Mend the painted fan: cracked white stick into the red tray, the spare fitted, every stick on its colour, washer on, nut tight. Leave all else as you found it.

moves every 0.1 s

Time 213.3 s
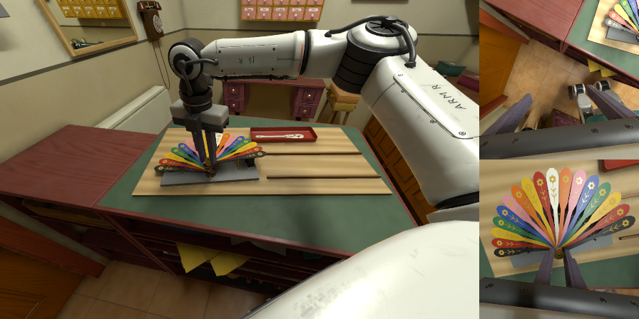C544 R475588340500600500596500473022e548517325 L396538270500600500591500540128e388485197 E476544

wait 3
R500500500500500500505
R500502500500501500500
R500503500499503500500
R500504500499508500500
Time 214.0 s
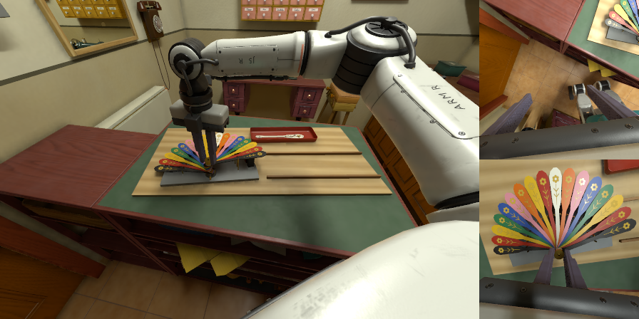C544 R475588340500600500596500472022e548517325 L396538270500600500591500540128e387485197 E476544

R500504500499513500500
R500504500499516500500
R500504500500516500500
R500504500500511500500
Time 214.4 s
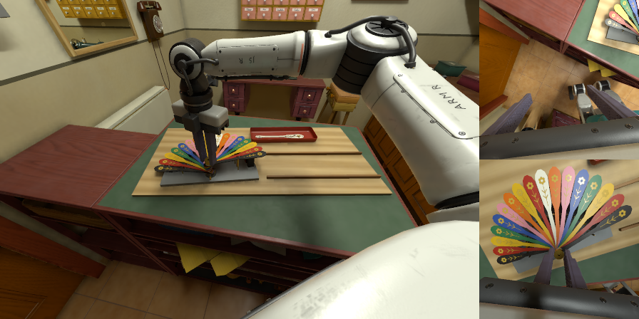C544 R475588340500600500588500453022e548517325 L396538270500600500591500540128e387485197 E476544

hold
hold
R500502500500501499512
R500500500
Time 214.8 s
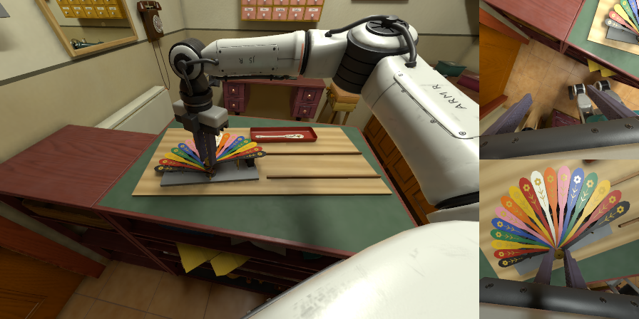C544 R475588340500600500587500450022e548517325 L396538270500600500591500540128e387485197 E476544

hold
R500498500
R500491500499501500500
R500481500499501500540
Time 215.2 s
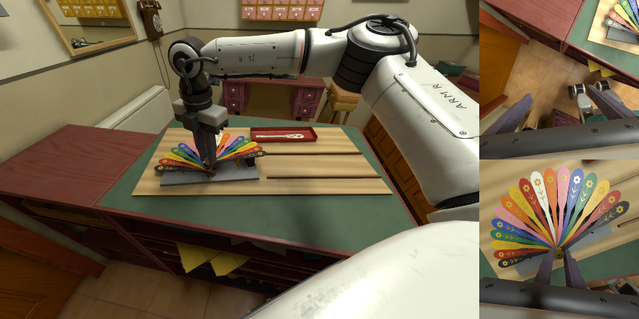C544 R475587340501600499586499450023e548516324 L396538270500600500591500540128e388485197 E476544

R499467499500501500540
R500460498501500500537
R500460500
R500460501
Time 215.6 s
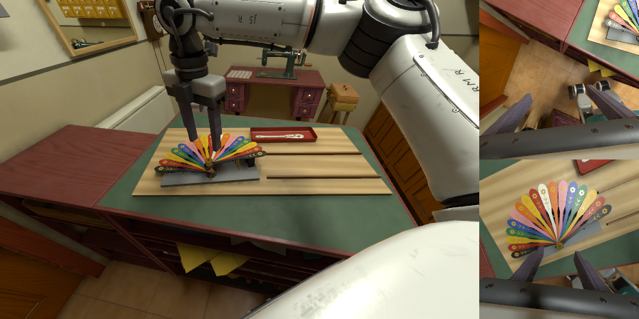C544 R475569340500600500586500450070e548510322 L396538270500600500591500540128e388485197 E476544

R500467500
R500477499
R500488500
hold
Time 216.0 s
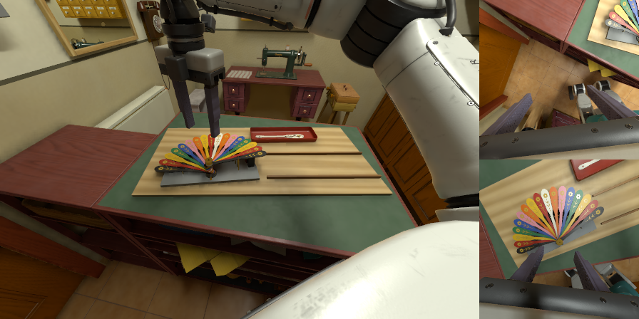C544 R475560340500600500586500450070e546506321 L396538270500600500591500540128e388485197 E476544

hold
hold
hold
hold
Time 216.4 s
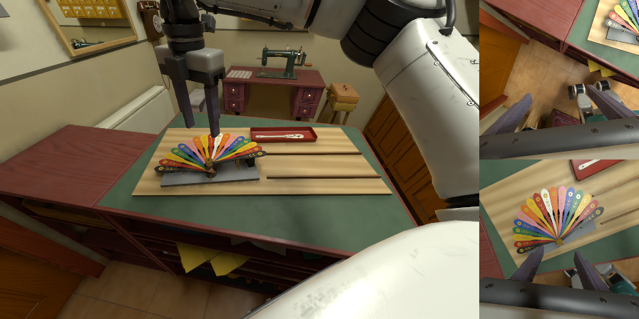C544 R475560340500600500586500450070e546506321 L396538270500600500591500540128e388485197 E476544

hold
hold
hold
hold
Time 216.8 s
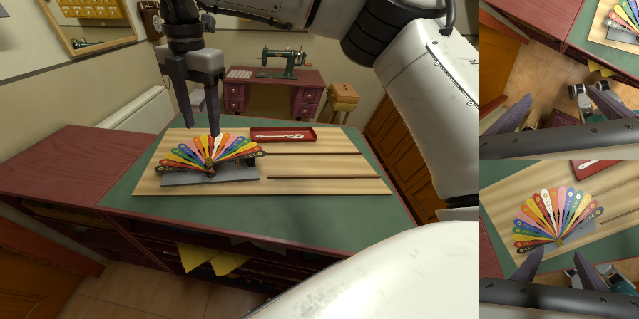C544 R475560340500600500586500450070e546506321 L396538270500600500591500540128e388485197 E476544

done
